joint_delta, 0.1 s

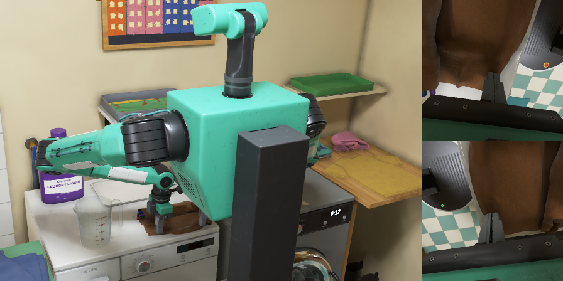R joints 42 36 -84 115 46 -85 -10, 386 -103 17, 0 2 -100, 100 -1 0, 1. L joints 67 25 -111 110 57 -73 4, 403 61 18, 1 3 -100, -100 2 -1, 0. Torso joints 801. Base. Camera -1005 691 991, 80 -47 -38, -49 -87 5

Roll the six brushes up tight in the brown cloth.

R501501501503502498500525 L502500502500504498498527
